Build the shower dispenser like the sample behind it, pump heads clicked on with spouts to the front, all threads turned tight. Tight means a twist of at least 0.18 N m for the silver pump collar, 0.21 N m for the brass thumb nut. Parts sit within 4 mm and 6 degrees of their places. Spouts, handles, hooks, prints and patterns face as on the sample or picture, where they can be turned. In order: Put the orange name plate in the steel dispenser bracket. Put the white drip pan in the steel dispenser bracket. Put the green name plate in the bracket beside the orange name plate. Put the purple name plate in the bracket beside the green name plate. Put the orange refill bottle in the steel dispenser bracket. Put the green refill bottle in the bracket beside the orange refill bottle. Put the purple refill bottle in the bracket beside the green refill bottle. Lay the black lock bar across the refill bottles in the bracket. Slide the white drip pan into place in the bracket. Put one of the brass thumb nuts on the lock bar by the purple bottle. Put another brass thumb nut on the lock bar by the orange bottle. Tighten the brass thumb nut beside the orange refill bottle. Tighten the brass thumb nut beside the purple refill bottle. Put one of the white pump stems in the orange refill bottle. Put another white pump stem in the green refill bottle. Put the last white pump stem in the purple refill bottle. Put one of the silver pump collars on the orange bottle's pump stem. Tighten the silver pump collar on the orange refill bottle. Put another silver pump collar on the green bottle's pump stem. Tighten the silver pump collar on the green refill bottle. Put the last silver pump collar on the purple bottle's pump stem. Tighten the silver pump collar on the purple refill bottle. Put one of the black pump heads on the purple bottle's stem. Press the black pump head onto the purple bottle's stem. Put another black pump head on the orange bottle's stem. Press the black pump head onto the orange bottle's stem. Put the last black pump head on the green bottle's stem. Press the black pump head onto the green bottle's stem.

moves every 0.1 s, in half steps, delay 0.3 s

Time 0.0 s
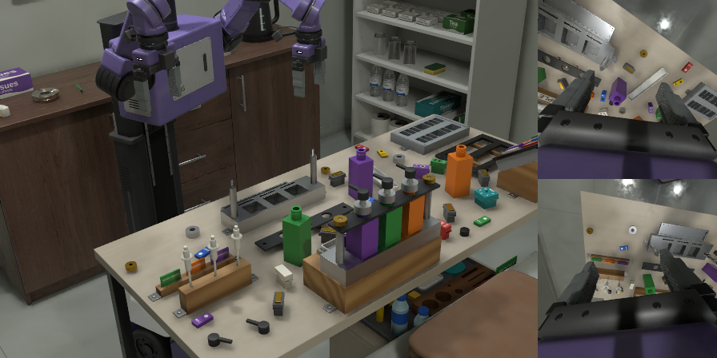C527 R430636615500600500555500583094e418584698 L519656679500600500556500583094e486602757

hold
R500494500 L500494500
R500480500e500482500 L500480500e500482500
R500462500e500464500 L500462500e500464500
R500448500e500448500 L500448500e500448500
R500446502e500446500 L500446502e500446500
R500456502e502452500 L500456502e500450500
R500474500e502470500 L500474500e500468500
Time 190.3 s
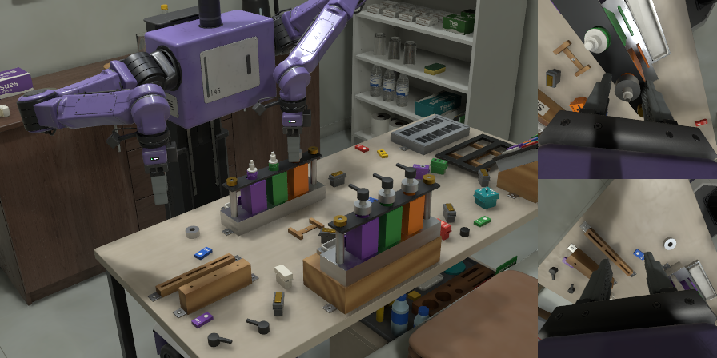C527 R430679582500600500486500599050e358639621 L507691650500600499507500600047e549598713

L500500500500602500466
L500500500500624500500e539554499
L500500500500632500500
L500500500500632500500e533556500
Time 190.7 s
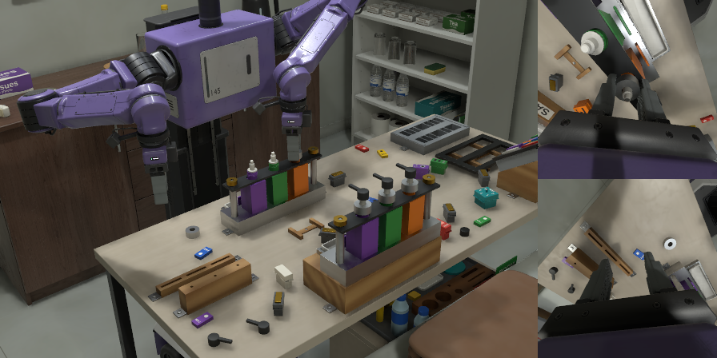C527 R430679582500600500486500599050e358639621 L507691650500600500520500598034e550600712

L500500498500632500500e529558499
L500500498500632500500
L500500498500632500500e521554498
L498500498500632500500
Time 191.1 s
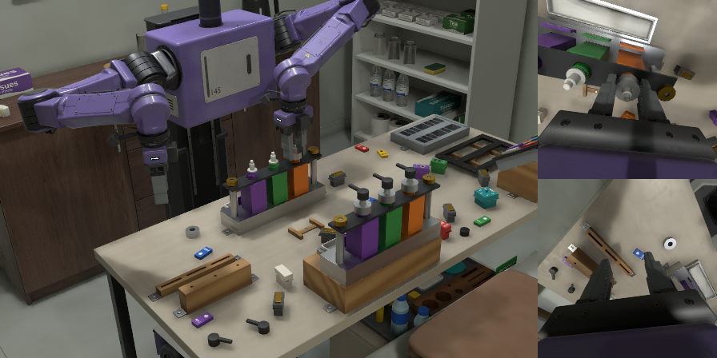C527 R430679582500600500486500599050e358639621 L507691650500600500583500556034e556609712

L498500498498632500500e516554499
L498500498498632500500
L498500498498632500500e514556500
L496500497498632500500
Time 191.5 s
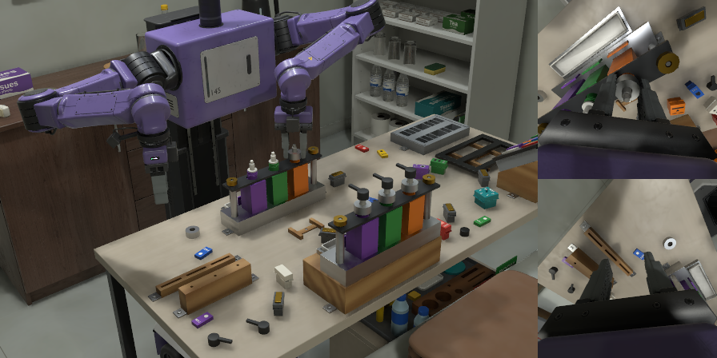C527 R430678582500600500486500599050e358639621 L507691650500600501598500480034e560618712

L496500499498632500500e507556497
L496500499498632502500
L496500499498632502500e504556499
L496502499498632502500
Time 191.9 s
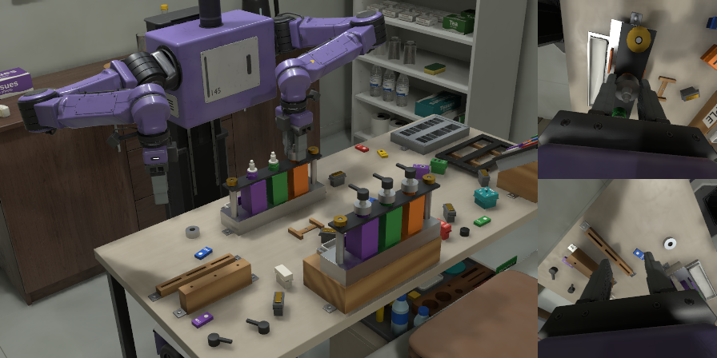C527 R430679582500600500486500599050e358639621 L507691650500600501554501416034e563627712

L496502499498632502500e504554503
L496502499498632502500e498556500
L496502499500632502500
L496502499500632502500e494554499
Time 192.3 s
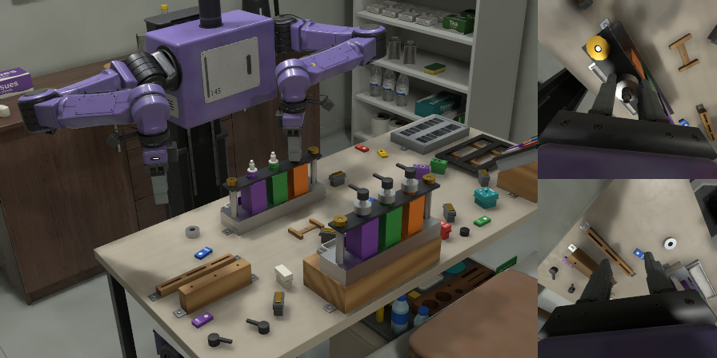C527 R430678582500600500486500599050e358639621 L507691650501600501477501403034e563636712

L496502501500634502500
L496500501500634502500e492556501
L498502502500632502500
L498502502500632502500e486556500
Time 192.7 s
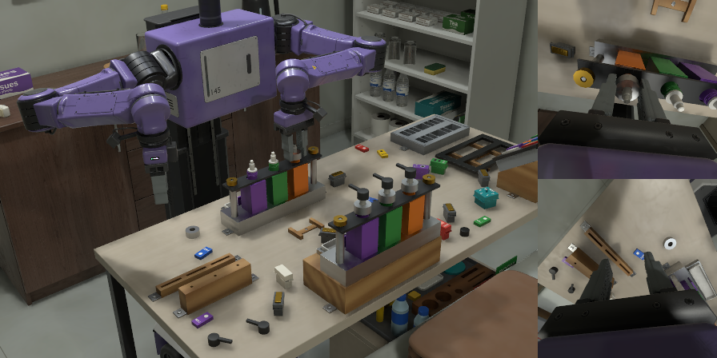C527 R430679582500600500486500599050e358639622 L507691650501600501414501448034e563644711

L498502502500612502500
L498500502500570502500
L498500502502530502500
hold
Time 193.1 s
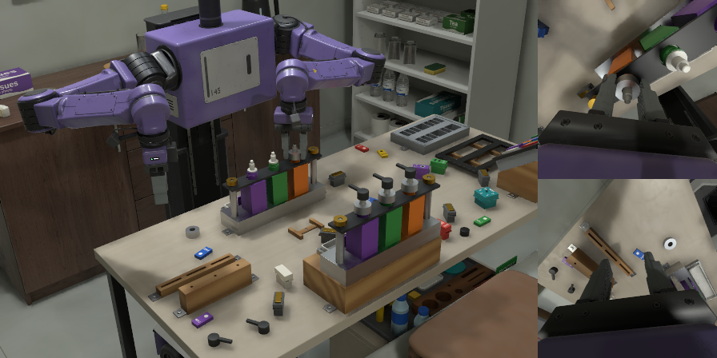C527 R430679582500600500486500599050e358639621 L507691650501600500403501526034e561653711

hold
hold
L498500502500512500500
L498500502500522500500
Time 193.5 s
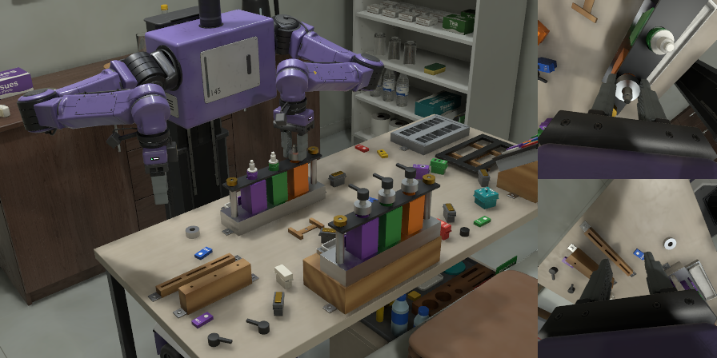C527 R430679582500600500486500599050e358639621 L507691650501600500416501554034e560656711

L498500502502522502500
hold
hold
hold
L500500502500504502524
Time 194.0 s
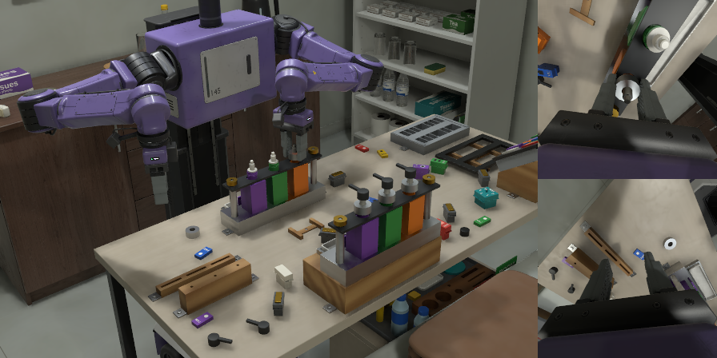C527 R430679582500600500486500599050e358639621 L507691650501600499420501561034e560657711

hold
L500500500
hold
L500498500e496504497
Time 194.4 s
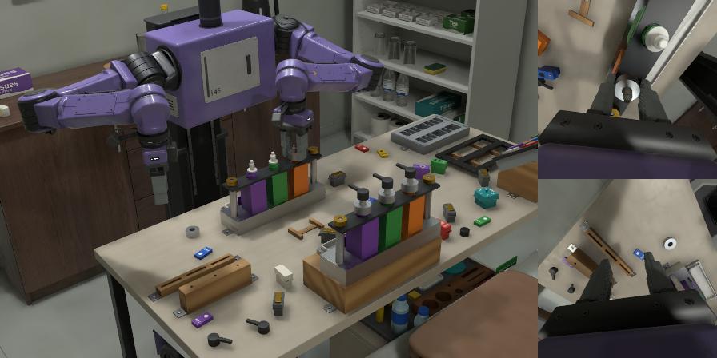C527 R430679582500600500486500599050e358639621 L507691650500600500422501562051e560657711

L500482500e501488496
L502462500500498500500e503472492
L510440500500488500500e509448494
L525430498500476500500e518436503
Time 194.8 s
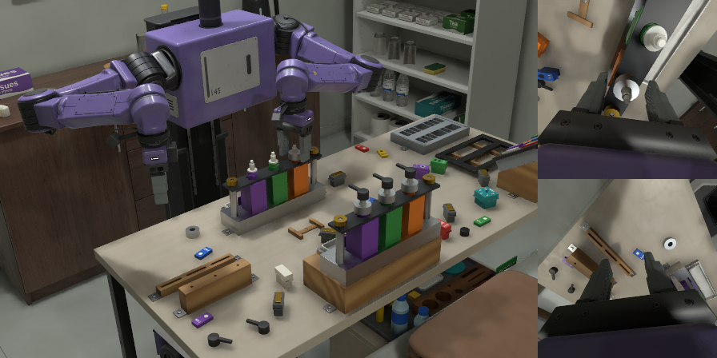C527 R430679582500600500486500599050e358639621 L507691650500600499422500563058e560658711

L552436495500450500500e523436516
L574454493502428500500e527446529
L591478492502410500500
L599498491500402500500
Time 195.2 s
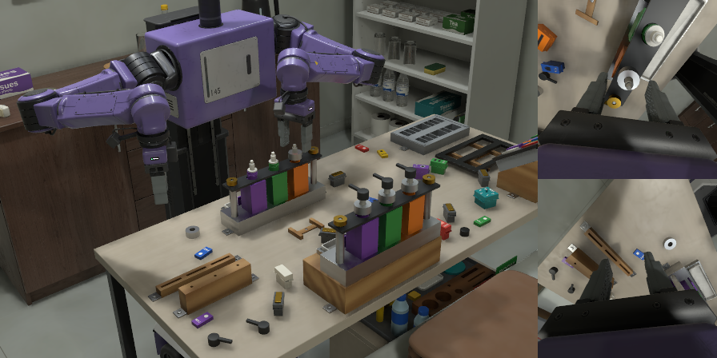C527 R430679582500600500486500599050e358639621 L508683650500600499419500558058e562651711

L603514492500398500500
L603522490500396500500e523492543
L603530490500398500500e519500540
L603534490500398500500e514506533
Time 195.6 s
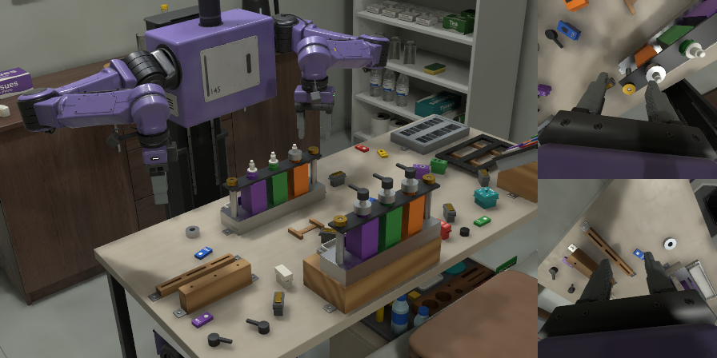C527 R430679582500600500486500599050e358639622 L523677648500600500401500513058e566642717

L603540490500398498500e513500531
L603544492500398498500e510502524
L601548492500398498500e507508519
L601548490498398500500e505510515
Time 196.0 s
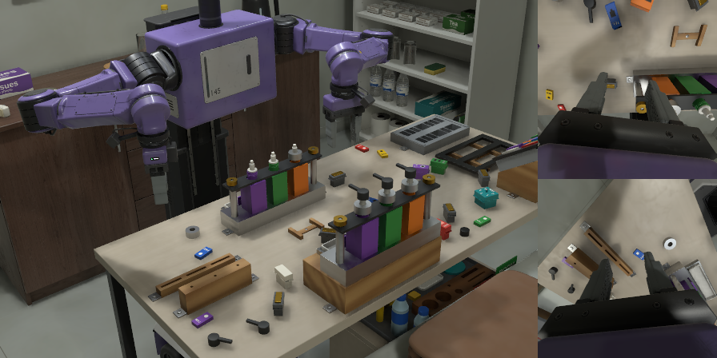C527 R430679582500600500486500599050e358639621 L541682646499600500412499452058e570641724

L601554490498398500500e503510509
L603560492500398500500e500512500
L601564492500400500500e497514493
L599566491500402498500e494518491
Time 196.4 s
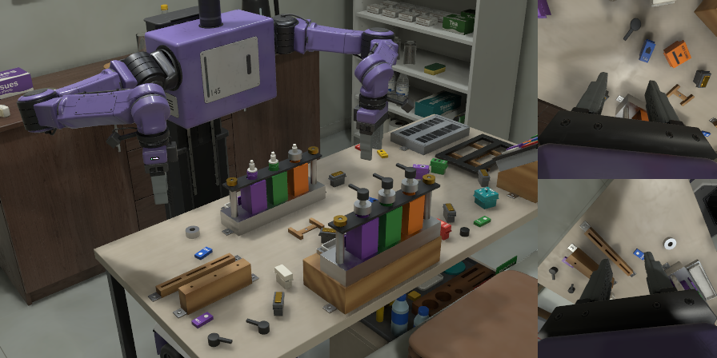C527 R430678582500600500486500599050e358639621 L559690645500600500457500410058e571642727

L593570490500406498500e489520480
L585570491498414498500e488524476
L564564493498436500500
L541552495498458498500
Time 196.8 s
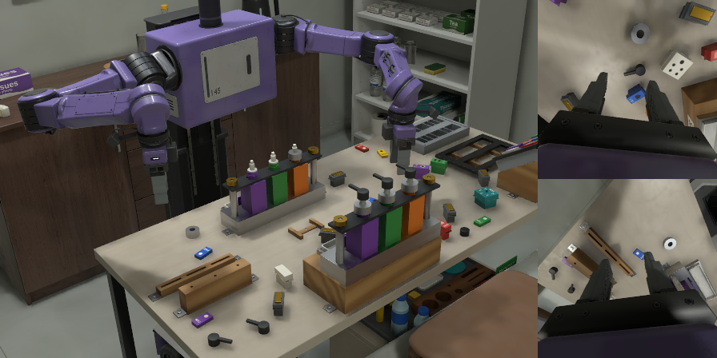C527 R430679582500600500486500599050e358639621 L577701643499600500517500402058e571644727

L518532499500480500500
hold
L500502500
hold
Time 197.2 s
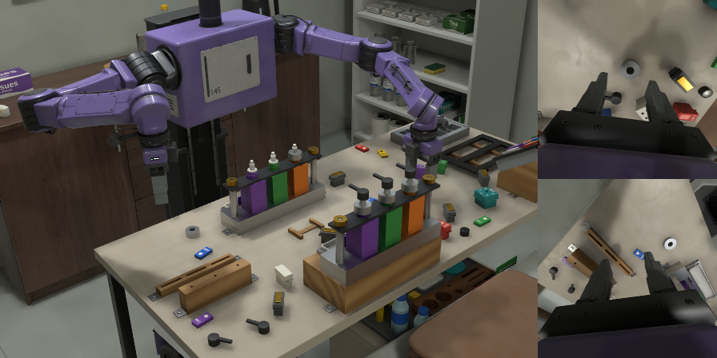C527 R430679582500600500486500599050e358639622 L589712642500600500557500418058e569648723

hold
L500524498
L500546498
L498564498
L500562500
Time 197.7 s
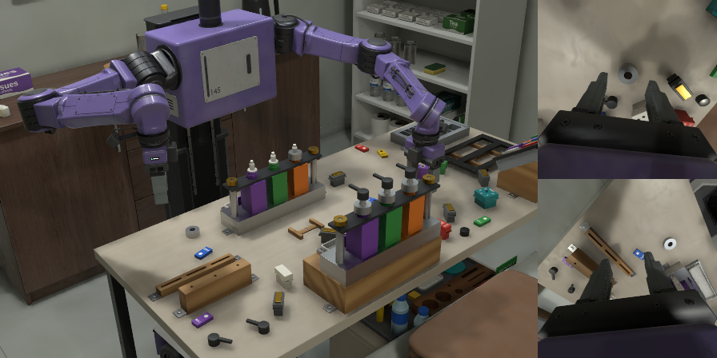C527 R430679582500600500486500599050e358639621 L590714642500600500560500420058e569649722

L498542500
hold
L500504500
hold
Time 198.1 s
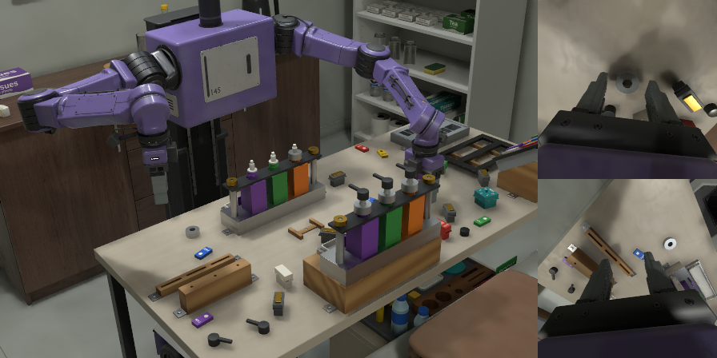C527 R430679582500600500486500599050e358639621 L590723641499600500560501420058e567652721

hold
L500500500500500498460
L500500500500500500460
L500498500500500500460
L500498500500500500490
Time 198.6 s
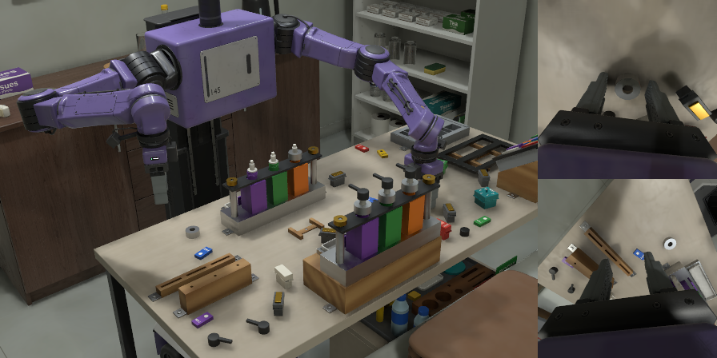C527 R430679582500600500486500599050e358639621 L590725642500600500560500420058e567653720

L500500500500500500490
L500500500500500500490
hold
hold
hold
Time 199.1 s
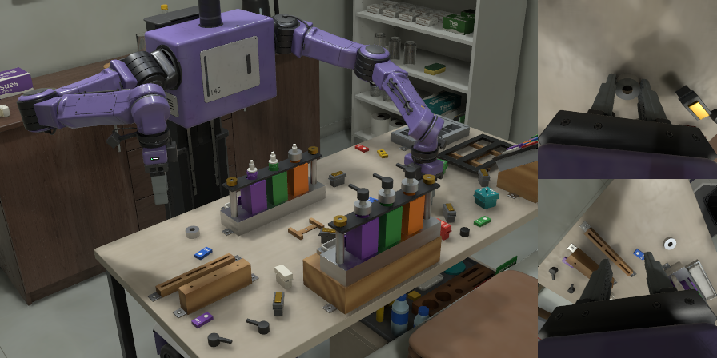C527 R430679582500600500486500599050e358639621 L590725642500600500560500420035e567653720

hold
L500476500e503500507
L500452500e508486512
L496432501500496500500e512476514
L487428502500490500500
L462428499500474500500
L435428499500454500500
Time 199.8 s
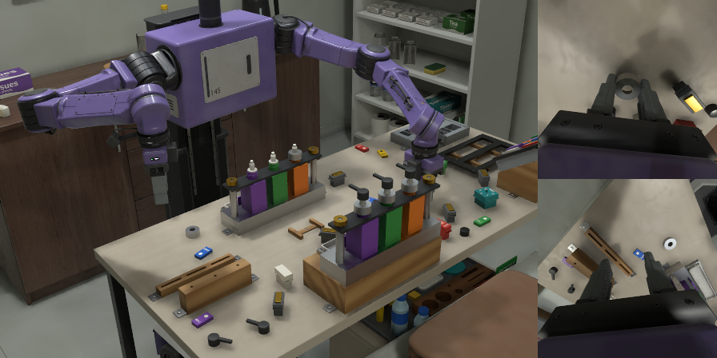C527 R430679582500600500486500599050e358639621 L590721641500600500560500420035e567653721

L407428498500438500500
L392428499502426502500e507456507
L382430499502422502500
L380434499502418502500
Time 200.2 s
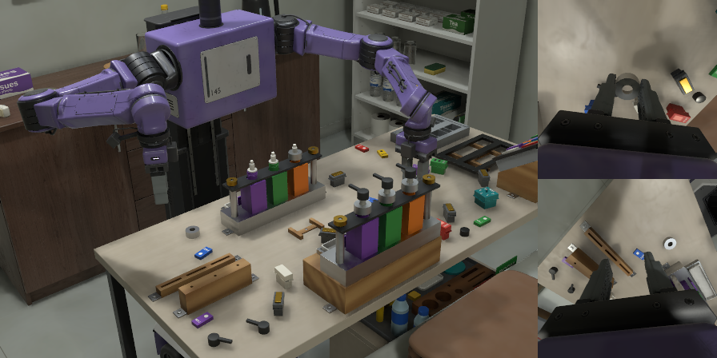C527 R430679582500600500486500599050e358639621 L583708641501600499574499432035e570646724

L381438497500418502500
L379440497500416502500e487442479
L379442497500416502500e482442474
L376442498502416502500e475436469
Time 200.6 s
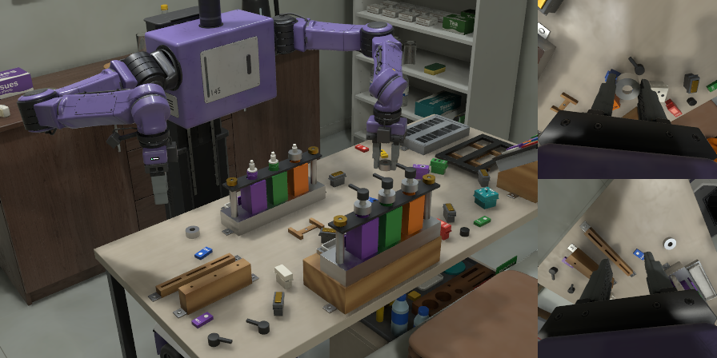C527 R430679582500600500486500599050e358639621 L563696641501600500596499473035e571637725

L376444498502416502500e469430468
L376446498502416500500e460426462
L376448498500416500500e454428461
L376450498500416500500e448426462
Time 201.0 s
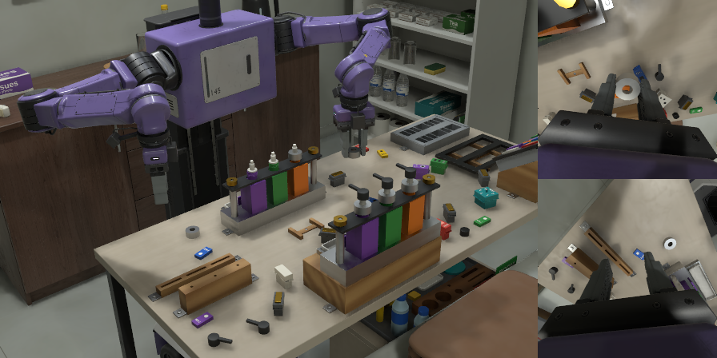C527 R430679582500600500486500599050e358639621 L542685640500600500597500523035e568627721

L376452498500414502500e440426463
L377454496500414502500e431426463
L381458497500416502500e425430466
L387466498500422502500e424438470
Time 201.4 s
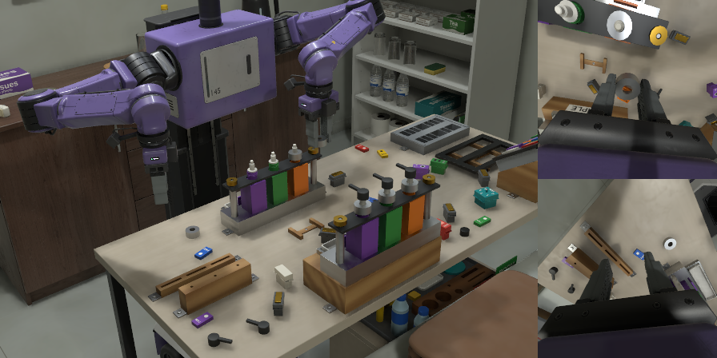C527 R430679582500600500486500599050e358639621 L520676640501600500574499568035e560614715

L409480498500436502500e437454477
L435494499500454500500e455472482
L465502500498474500500e475488490
Le491496496
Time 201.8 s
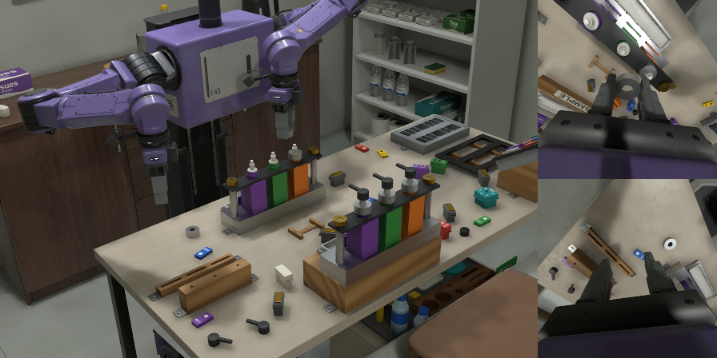C527 R430679582500600500486500599050e358639621 L499669640500600500532500595035e547601709

hold
L500498500500500502500
hold
L500502500
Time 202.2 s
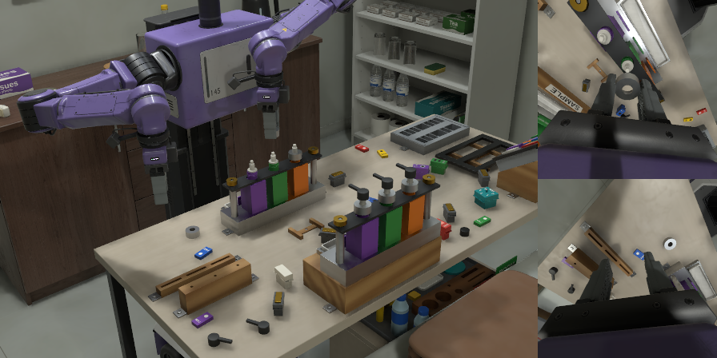C527 R430679582500600500486500599050e358639621 L493670639501600500517500599035e541597706

L502522500
L502542500
L502562500
L500568500e505528481
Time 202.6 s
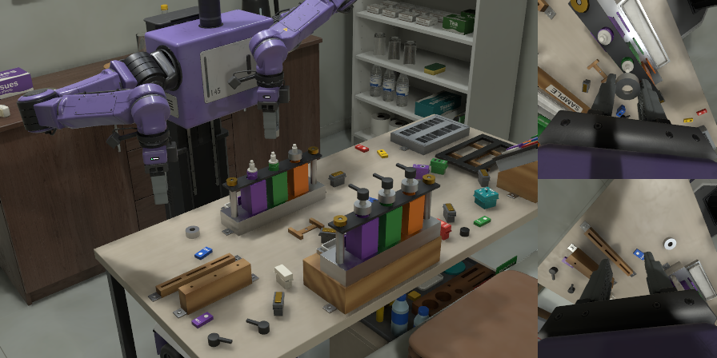C527 R430679582500600500486500599050e358639621 L493670639500600500517500599035e542597706

L500566500e505530481
L500556500e505526485
L500542500e502518490
L500526502e501512492
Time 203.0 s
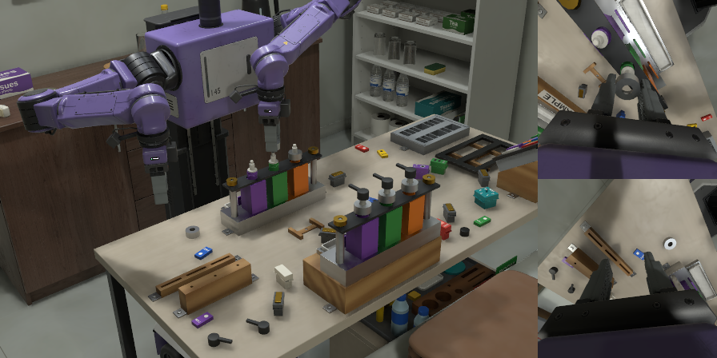C527 R430679582500600500486500599050e358639621 L493680639500600500517500599035e542600704

L500514500
L500508500
L500508498
L502508500
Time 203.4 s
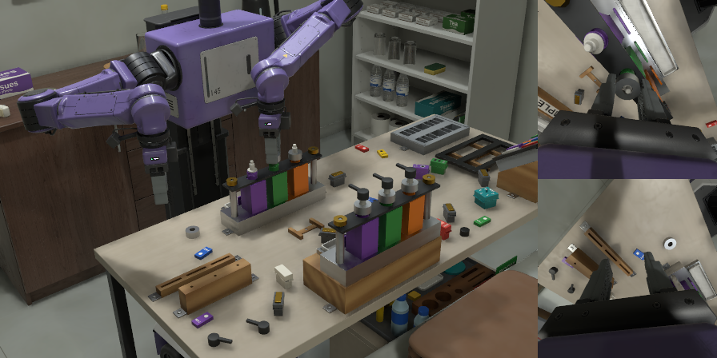C527 R430679582500600500486500599050e358639621 L493687639500600500517500599035e543604702

hold
L500502500
hold
hold
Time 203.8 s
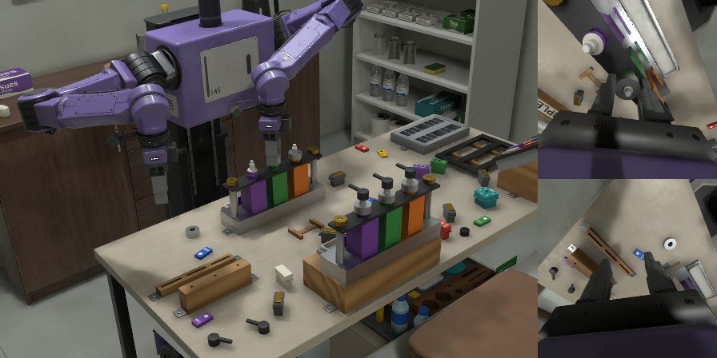C527 R430679582500600500486500599050e358639621 L493689639500600500517500599035e543605701

hold
hold
L500502502
L500504502500508500500
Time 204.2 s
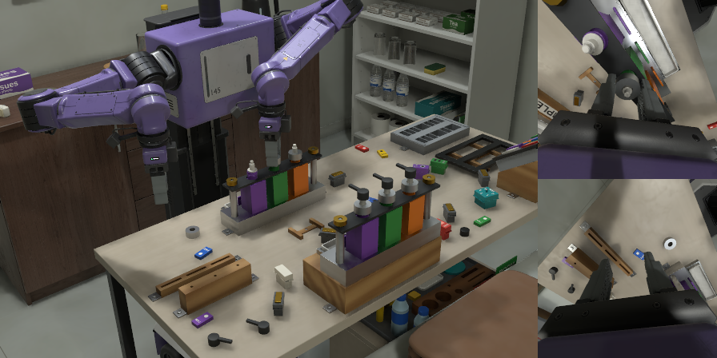C527 R430679582500600500486500599050e358639621 L493689639500600500517500599035e543605701

L500504500500546500500e511522496
L500502500500590500500e523540496
L500502500500622500500e531554495
L500502500500632500500e531560495
L500502500500634500500
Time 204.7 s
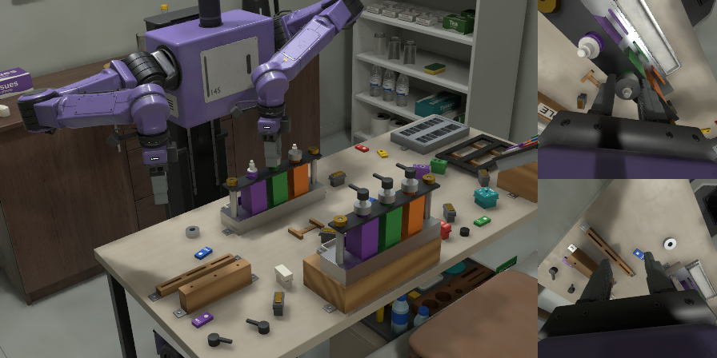C527 R430679582500600500486500599050e358639621 L493689639500600500531500595035e543606701

L500500500500636500500e523558496
L500500500500636500500
L500500500500636500500e519560497
L500500500500636500500
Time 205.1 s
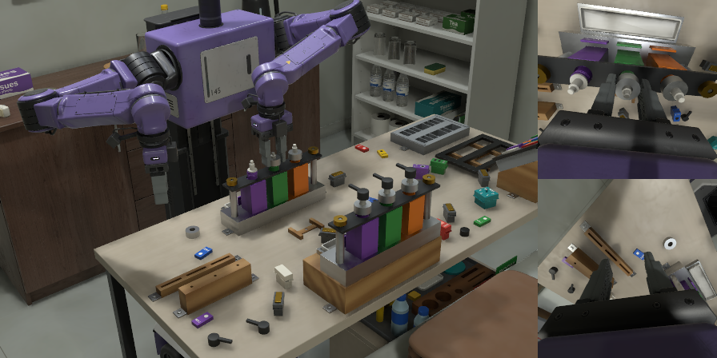C527 R430679582500600500486500599050e358639621 L493689639500600500589500545035e548615700

L500500500500636500500e513560498
L500500500500636500500
L500500500500634500500e505556497
L500500500500634500500e504556499
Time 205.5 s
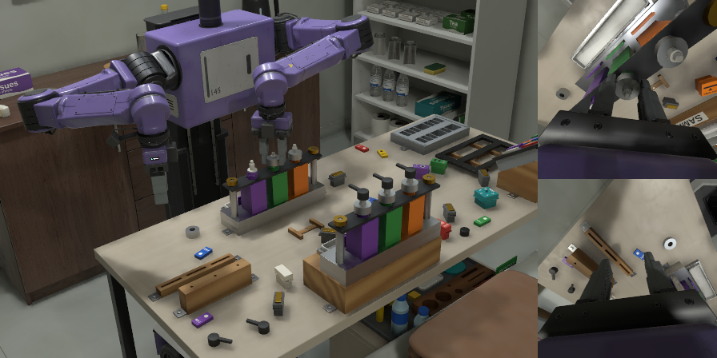C527 R430679582500600500486500599050e358639621 L493689639500600500593500464035e551625699

L500500500500634500500
L500500500500636500500e500556500
L500500500498636500500
L500500500498636500500e496558501
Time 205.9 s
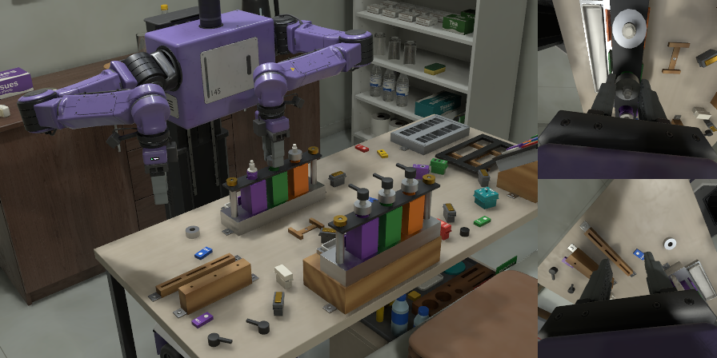C527 R430679582500600500486500599050e358640621 L493689639500600500538500407035e552635699

L500500500498634500500
L500500500500634500500e490554500
L500502500500636500500e486556500
L500502500500636500500
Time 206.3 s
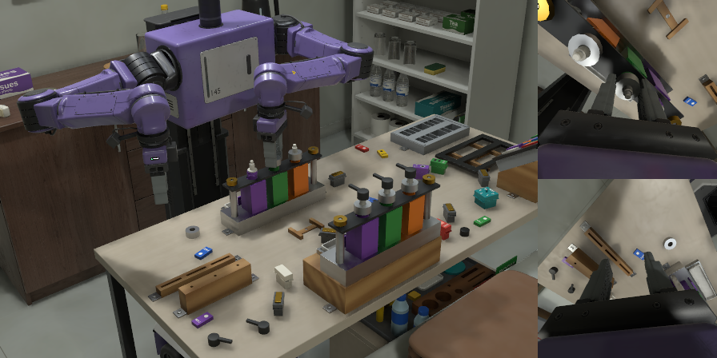C527 R430679582500600500486500599050e358640621 L493689639500600500458500409035e552644699

L500500500498636500500e482554501
L500500500498636500500
L500500500500636500500e488530500
L500500500500634500500e496508499
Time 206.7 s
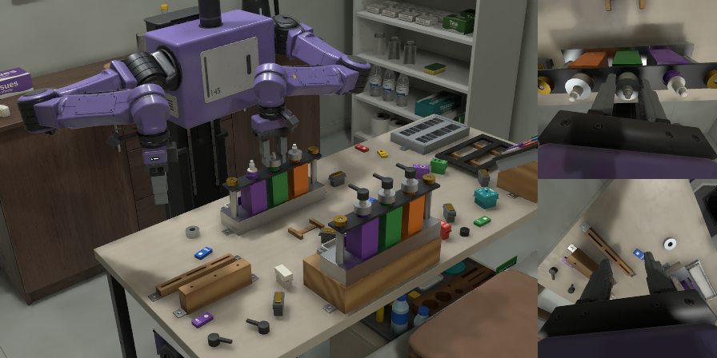C527 R430679582500600500486500599050e358639621 L493690639500600500405500469035e550653699

L500500500500626500500e500496498
L500500500500590500500
hold
hold
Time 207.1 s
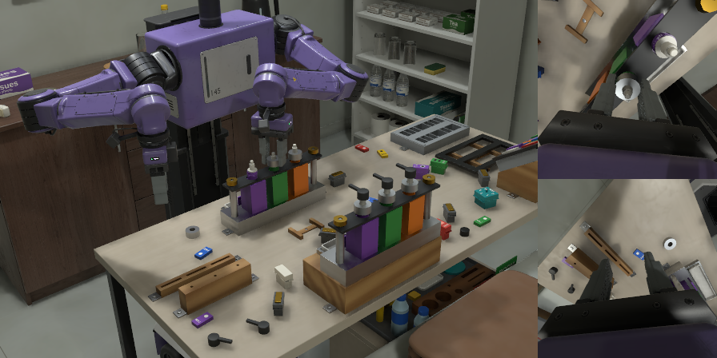C527 R430679582500600500486500599050e358640621 L493690639500600500412500548035e547659699

hold
L500500500500502500500
hold
hold
